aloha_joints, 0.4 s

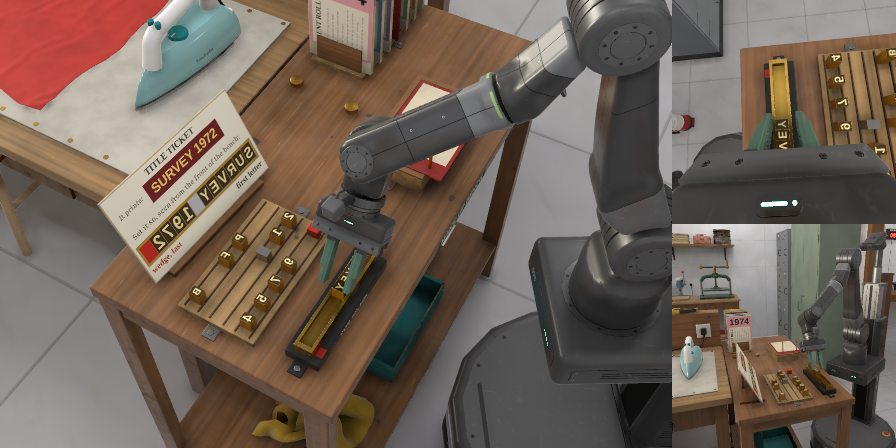R joints 1 26 95 38 48 96, 526 46 74, 27 46 -85, 86 -51 0, 32. Torso joints 361. Base. Camera 533 726 1124, -1 -60 -80, -100 2 -1
[0.012, 0.461, 1.661, 0.669, 0.837, 1.681, 0.29, 0.361, 0.000, 0.000, 0.000]

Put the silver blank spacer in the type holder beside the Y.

[0.103, 0.582, 1.440, 0.627, 0.965, 1.678, 0.29, 0.361, 0.000, 0.000, 0.000]
